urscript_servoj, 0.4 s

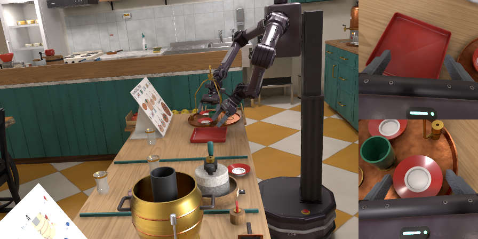R joints 68 30 -121 78 -5 9 -116, 501 -9 23, 20 68 -71, 96 -27 0, 108. L joints 25 71 -96 120 45 -59 -106, 380 315 75, 65 28 -71, 39 -92 0, 108. Torso joints 819. Base. Camera 33 2013 651, 29 -91 -30, -96 -28 -10
servoj([1.1839, 0.5245, -2.1064, 1.3653, -0.0844, 0.1560, -2.0232]) # right
rq_move(4) # right
servoj([0.4410, 1.2312, -1.6715, 2.0907, 0.7919, -1.0315, -1.8426]) # left
rq_move(5) # left
set_torso([0.819])
set_base([0.000, 0.000, 0.0000])

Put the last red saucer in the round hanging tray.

servoj([1.1962, 0.5434, -2.1077, 1.3900, -0.0892, 0.1533, -2.0247]) # right
servoj([0.4298, 1.2663, -1.6710, 2.0972, 0.7782, -1.0036, -1.8201]) # left
set_base([0.000, 0.000, -0.0003])
